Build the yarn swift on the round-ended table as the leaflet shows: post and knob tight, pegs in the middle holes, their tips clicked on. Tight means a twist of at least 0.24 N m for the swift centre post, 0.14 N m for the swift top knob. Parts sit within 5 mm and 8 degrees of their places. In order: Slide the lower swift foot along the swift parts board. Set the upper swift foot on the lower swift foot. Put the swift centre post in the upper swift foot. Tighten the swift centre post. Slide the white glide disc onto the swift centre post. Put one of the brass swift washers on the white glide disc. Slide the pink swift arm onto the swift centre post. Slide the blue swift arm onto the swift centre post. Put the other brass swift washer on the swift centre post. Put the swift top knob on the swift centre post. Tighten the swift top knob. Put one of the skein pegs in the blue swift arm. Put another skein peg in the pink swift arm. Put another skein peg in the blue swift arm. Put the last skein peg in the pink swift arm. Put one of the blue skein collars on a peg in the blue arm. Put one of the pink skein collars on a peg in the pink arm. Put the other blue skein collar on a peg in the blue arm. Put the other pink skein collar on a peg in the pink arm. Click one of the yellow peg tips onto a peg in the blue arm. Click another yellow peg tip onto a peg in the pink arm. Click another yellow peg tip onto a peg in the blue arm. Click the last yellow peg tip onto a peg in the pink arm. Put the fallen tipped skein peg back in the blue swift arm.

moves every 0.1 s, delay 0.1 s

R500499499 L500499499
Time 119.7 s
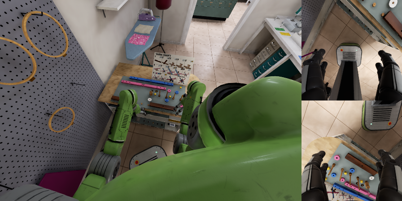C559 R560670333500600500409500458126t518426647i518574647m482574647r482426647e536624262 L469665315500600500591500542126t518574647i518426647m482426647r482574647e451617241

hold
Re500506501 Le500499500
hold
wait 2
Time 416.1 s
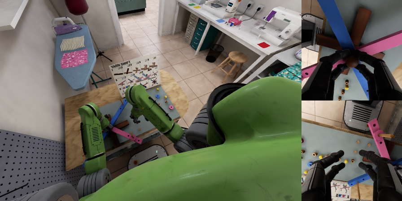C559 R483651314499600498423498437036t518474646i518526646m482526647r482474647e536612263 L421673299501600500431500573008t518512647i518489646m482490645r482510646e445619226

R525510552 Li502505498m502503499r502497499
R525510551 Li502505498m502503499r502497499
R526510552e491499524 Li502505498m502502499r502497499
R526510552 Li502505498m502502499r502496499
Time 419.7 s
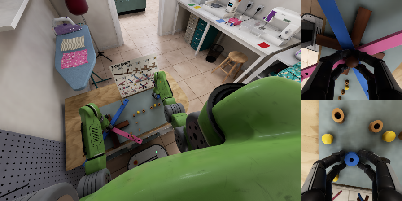C559 R513693377500600500423500437028t518479646i518522646m482521647r482477647e528621302 L422673298501600500431500573007t518512646i518489646m482491645r482509646e445619225

Rt500504500i500496500m500495500r500506500 Li503508497m502505498r503494498
Rt500504500i500496500m500495500r500506500 Li503509497m503506498r503493498
Rt500499500i500496500m500499499r500506499 Li503509496m503507497r503492497
Rt500499500i500496500m500500499r500507499 Li503509496m503507497r503493497
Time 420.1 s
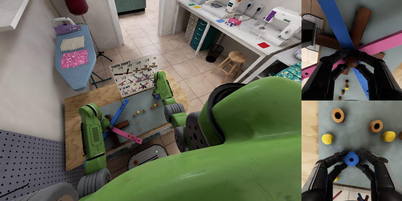C559 R513693377500600500423500437019t519483647i518518646m482517647r482482647e528621302 L422673298501600500431500573007t518512646i518489646m482491645r482509646e445619225

Rt500502500i500499500m500497499r500503499 Li503509496m503506497r503493497
Rt500507498i500493497m500490497r500509497 Li503508497m503506498r503494497
Rt500511496i500487495m500484495r500515494 Li503508497m503506498r503494497
Rt500512495i500484493m500483493r500518492 Li503508497m503506498r503494497
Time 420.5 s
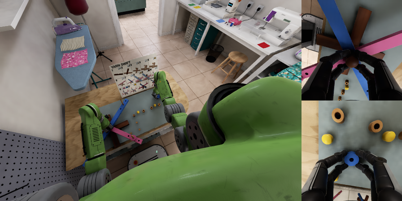C559 R513693377500600500423500437017t519483646i518516646m482515646r482484647e528621302 L422674298501600500431500573007t518512646i518489646m482491645r482510646e445619225

Rr500516493 Li503508497m503506498r503494498
Li503508497m503506498r503494498
Rt499510496m500485494 Li503508497m503506498r503494498
Li503508496m502506497r503494497
Li503508497m502505498r503494498
R500493500 Lt500496498i503507497m502505498r503494498
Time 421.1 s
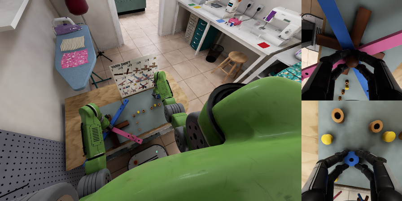C559 R513694377500600500423500437015t519484646i518515646m482514646r482485646e528621302 L422673298501600500431500573007t518512646i518489646m482491645r482510646e445619225

R500481499 Lt499495498i503508497m502505498r503494498
R496467498500498499500 Li503508497m502506498r503494498
R490457495500496499500 Li503509496m503506497r503493497
R482452493500495500500 Li503509496m503506497r503493497
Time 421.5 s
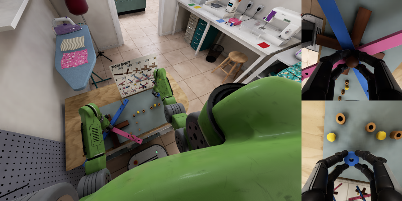C559 R511682377500600501424501434015t519484646i518515646m482514646r482485646e528618301 L421673298501600500431500573007t518512646i518489646m482491645r482510646e445619225

R472454489499495500500 Li503509496m503506497r503493497
R462460486499495500500 Li503509496m503507497r503493497
R455469484499495500500 Li503508497m502505498r503494498
R451477482499495500500 Li503508497m502506498r503493498
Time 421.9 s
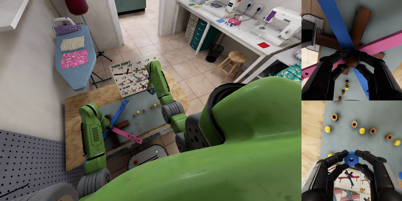C559 R497665372500600501429501429015t519484646i518515646m482514646r482485646e523613299 L422674298501600500431500573007t518512646i518489646m482491645r482510646e445619225

R449481481499495500500 Lt500496499i503506498m502504499r503495498
R448483481500495500500 Li503506498m502504499r503495498
R448484481500495500500 Li503506498m502504499r503495498
R449484481499495500500 Lt499497499i502506498m502503499r502496499
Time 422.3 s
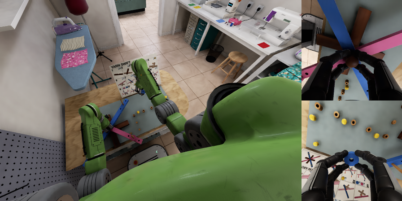C559 R475658364501600501435501424015t519484646i518515646m482514646r482485646e514609299 L422673298501600500431500573007t519512647i518489646m482490645r482510646e445619225

R449484481499495501500 Li502505498m502502499r502497499
R449484481500495501500e474486503 Li502505498m502502499r502497499
R448484480500495501500e473485502 Li502505498m501502499r502497498
R449485481500495501500e472485503 Lt500498499i502504498m501502499r502497498
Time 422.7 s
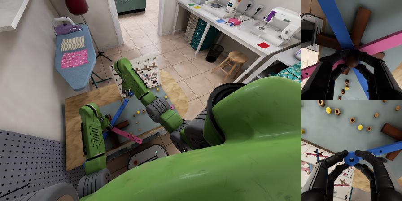C559 R453652356501600500440501420015t519484646i518515646m482514646r482485646e503604299 L422674298501600500431500573008t518512647i518489646m482490645r482510646e445619225

R451489481500495501500e471487502 Li502504498m501502499r502497499
R459494485500496501500 Li502505498m501503499r502497499
R472501489500497501500 Lt499497499i502505498m501503499r502496499
R484505493500498501500 Li502506498m502504499r502495499
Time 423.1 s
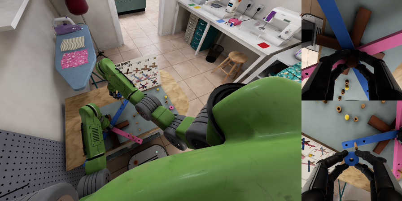C559 R436649350501600500445500416015t519484646i518515646m482514646r482485646e493599300 L422674298501600500431500573008t519512646i518489646m482490645r482510646e446619225

R493504496 Lt499496498i502507497m502505498r502494498
R498501498 Lt499497499i502506498m502504499r502495498
R500500499m501484493r501515494 Li502505498m502503499r502496498
Li502505499m502503499r502497499
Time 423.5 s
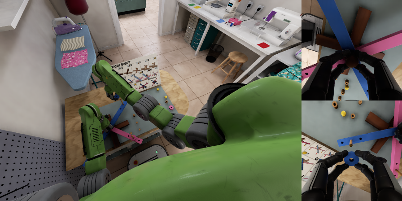C559 R434651349500600500446500416015t519484646i518515646m482514646r482485646e492600300 L422674298501600500431500573008t518512646i518489646m482490645r482510646e446619225

Lt500497499i502505499m501503499r502497499
Li502505499m501503499r502497499
R505499497 Li502505498m501503499r502497499
R513499493 Li502505498m501503499r502497499
R518501490 Li502505498m501503499r502497499
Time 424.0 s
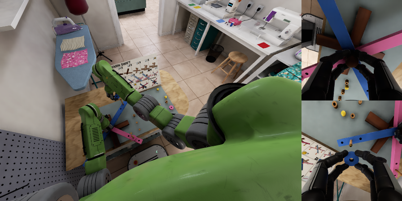C559 R435651348500600500446500416015t519484646i518515646m482514646r482485646e494601298 L422673298501600500431501573008t519512646i518489647m482490645r482510646e446619225

R517501490 Li502505498m501503499r502497499
R512501492 Lt499498499i502505498m501502499r502497499
R506500496500500500500m501484493r501515494 Li502504498m501502499r502497498
R502500499i501486495m501484493r501515494 Li502504498m501502499r502497498
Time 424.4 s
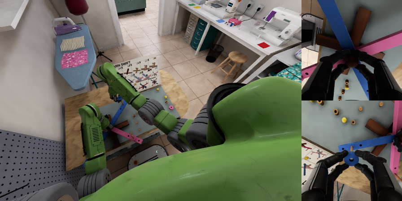C559 R440651345500600500446500416015t519484646i518515646m482514646r482485646e498604295 L422673298501600500431500573008t519513647i518489646m482490645r482510647e445619225

Li502505498m501502499r502496498
Lt500497499i502506498m501503499r502496499
R501500499 Lt499496498i502508497m502505498r502494498
R501502499 Li502508497m502505498r502494498
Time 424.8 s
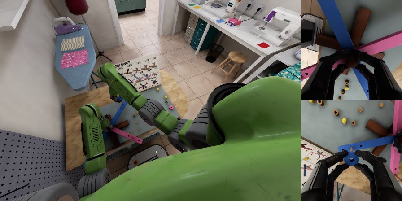C559 R441651345500600500446500416015t519484646i518515646m482514646r482485646e498604295 L422674298501600500431500573008t519512646i518489646m482490645r482510646e446619225

R500505499 Li502507498m502505498r502494498
R500505499 Li502508497m502505498r502494498
R501505499 Lt500495499i502508497m502506498r502493498
R501505499 Li502508497m502506498r502493498
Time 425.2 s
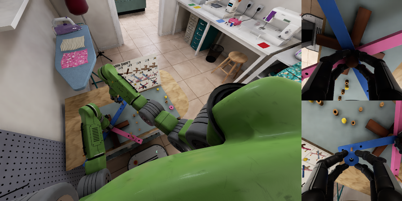C559 R440653345500600500446500416015t519484646i518515646m482514646r482485646e498605295 L422674298501600500431500573007t518512646i518489646m482490645r482510646e446619225

R501505499 Li502508497m502506498r502494498
R501504499 Lt499497498i502506497m502504498r502495497
R501505499 Lt499498499i502505498m501502499r502497498
R501505500i501486494m501484493r501515494 Li502505498m501502499r502497499
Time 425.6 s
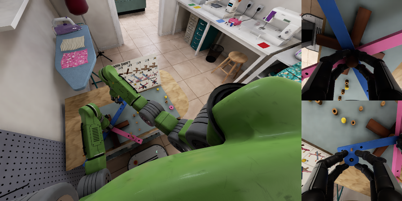C559 R441656345500600500446500416015t519484646i518515646m482514646r482485646e498606295 L422674298501600500431500573007t519512646i518489646m482490645r482510646e446619225

R500504500i501486494m501484493r501515494 Li502505498m501503499r502496499
Ri501486494m501484493r501515494 Lt499496498i502507497m501504498r502495498
Ri501486495m501484493r501515495 Li502506498m502504499r502495498
Ri501486495m501484493r501515495 Lt500496499i502506498m502504499r502495498
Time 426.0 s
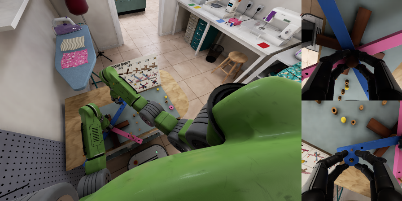C559 R440657345500600500446500416015t519484646i518515646m482514646r482485646e498607295 L422674298501600500431500573007t518512646i518489646m482490645r482510646e446619225

Ri501486495m501484493r501515494 Li502507497m502505498r502494498
R503500498i501486495m501484493r501515494 Li502508497m502506498r502494498
R507501496i501486495m501484493r501515494 Li502507497m502505498r502495498
R512502493500501500500i501486495m501484493r501515494 Lt499497499i502506498m502503499r502496499
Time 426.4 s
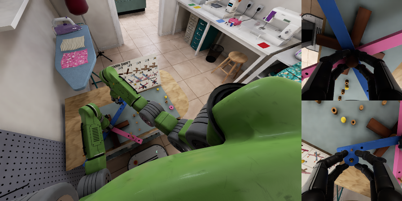C559 R441658345500600500446500416015t519484646i518515646m482514646r482485646e499608294 L422674298501600500431500573007t519512647i518489646m482491645r482510646e446619225

R517504491499502500500i501486494m501484493r501515494 Lt499498499i502505499m501502499r502497499
R522506488499503500500i501486494m501484493r501515494 Li502505499m501502499r502497499
R526507484500504500500i501486494m501484493r501515494 Li502505498m501503499r502497499
R528508479500504500500i501486495m501484493r501515494 Li502505498m501503499r502497499
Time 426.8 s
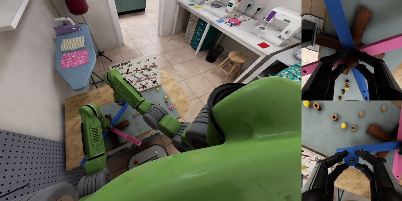C559 R449660341499600500443499418015t519484646i518515646m482514646r482485646e507612289 L422673298501600500431500573008t518512647i518489647m482490645r482510646e446619225

R529509475500504499500i501486495m501484493r501515494 Li502505498m501503499r502497499
R528510471500505499500i501486495m501484493r502515494 Li502505498m501503499r502497499
R526510468500505499500i502486495m501484493r502515494 Li502505498m501503499r502496499
R524510466499504499500i502486495m502484493r502515494 Li502505498m501503499r502496498
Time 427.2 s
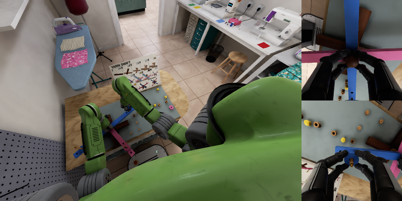C559 R460663330499600501438500422015t519484646i518515646m482514646r482485646e518618278 L422673298501600500431500573008t518513647i518489646m482490645r482510647e445619226

R521510465499504499500i502486495m502484493r502515494 Li502505498m501502499r502496498
R518511463499505500500i502486495m502484493r502515494 Li502505498m501502499r502496498
R515511461499505500500i502486494m502484493r502515494 Li502505498m501502499r502497499
R512510460499505499500i502486494m502484493r502515494e524505479 Li502505498m501503499r502497499
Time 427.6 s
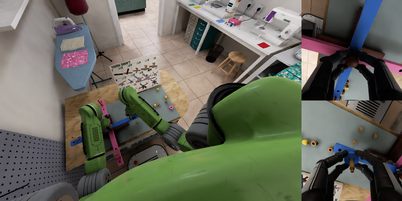C559 R469668315499600500433500426015t519484646i518515646m482514646r482485646e529622267 L422674299501600500431501573008t518513647i518489646m482490645r482510646e445619226

R508510460500504499500i502486495m502484493r502515494e522503482 Li502505498m501503499r502497499
R504510460500504500500i502486495m502484493r502515494 Li502505498m501503499r502496499
R501510460499505500500i502486495m502484493r502515494 Li502505498m501502499r502496499
R499507461499504500500i502486495m502484493r502515494 Li502505498m501502499r502496499
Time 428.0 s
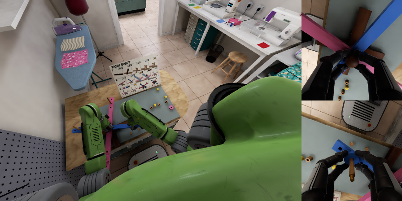C559 R471672299500600501428500431015t519484646i518515646m482514646r482485646e538624261 L421673299501600500431500573008t518513647i518489646m482490645r482510647e445619226

R497504465499504500500i502486495m502484493r502515494 Li502505498m501502499r502496498
R495501470499503500500i502486495m502484493r502515494 Li502505498m501502499r502496498
R494500475499503500500i502486494m502484493r502515494 Li502505498m501503499r502496498
R495500481i502486494m502484493r502515494 Li502505498m501503499r502496499
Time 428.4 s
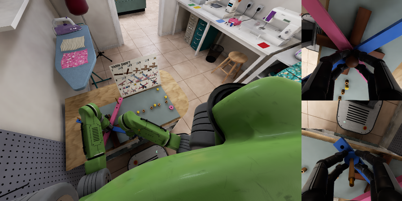C559 R470673285500600500424500435015t519484646i518515646m482514646r482485646e541625261 L422674299501600500431500573008t518513647i518489646m482490645r482510646e445619226

R496500487i502486495m502484493r502515494 Li502505498m502503499r502496499
R498499492499501500500i502486495m502484493r502515494 Lt500497499i502505498m502503499r502496499
Ri502486495m502484493r502515494 Li502505498m502503499r502496498
Ri502486495m502484493r502515494 Li502505498m502503499r502496498
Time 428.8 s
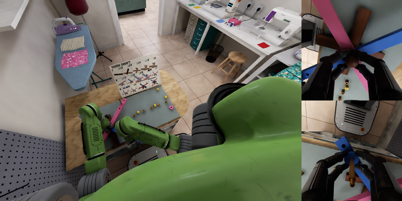C559 R468673281500600500423500436015t519484646i518515646m482514646r482485646e541626261 L422674299501600500431500573008t519513646i518489646m482490645r482510646e445619226

R501500499i502486495m502484493r502515494 Li502505498m502503499r502496498
Ri502486494m502484493r502515494 Li502505498m502502499r502497499
Rt499506498i501492497m501491496r501509497 Li502505498m502503499r502496499
Rt500501500i500499500m500499500r500501500 Lt499497499i502505498m502503499r502496499
Rt500499500i500501500m500501500r500499500 Li502505498m502503499r502496499
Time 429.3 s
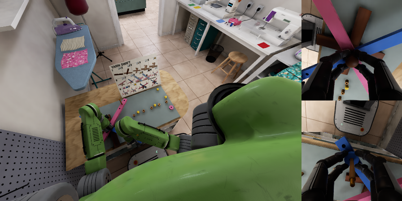C559 R468673280500600499423500436016t519484646i518516646m482515646r482484647e541626261 L422674299501600500431500573008t519512646i518489646m482490645r482510646e445619226

Rt500498500i500501500m500501500r500498500 Li502505498m502503499r502496498
Ri500501500m500501500r500498500 Li502505498m502502499r502496498
Rt500498500i500502500m500502500r500498500 Li502505498m502502499r502497499
Rt500492500i500508500m500509500r500491500 Li502505498m502503499r502497499
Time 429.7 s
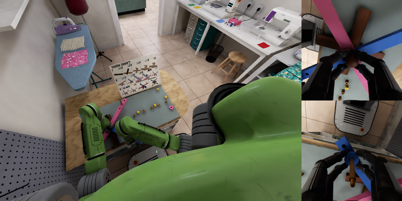C559 R468673280500600499423500436021t519481646i518518647m482517646r482482647e541626261 L422674299501600500431500573008t518512646i518489646m482490645r482510646e445619226

Ri500509500m500511500 Li502505498m502503499r502496499
Rt500495500i500506500m500508500 Li502505498m502503499r502496499
Rm500503500r500498500 Li502505498m502503499r502496499
R500490500 Li502505498m502502499r502496498
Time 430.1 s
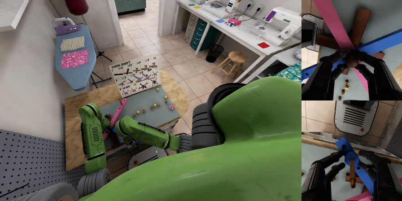C559 R468673280500600499423500436036t519474646i518526647m482527646r482474647e541626261 L421674299501600500431500573008t518512646i518489646m482490645r482510647e445619226

R500478499m500499500 Li502505498m502502499r502496498
R500464500 Li502505498m502502499r502497498
R501454500 Li502505498m502503499r502497499
R506452509 Li502505498m502503499r502496499
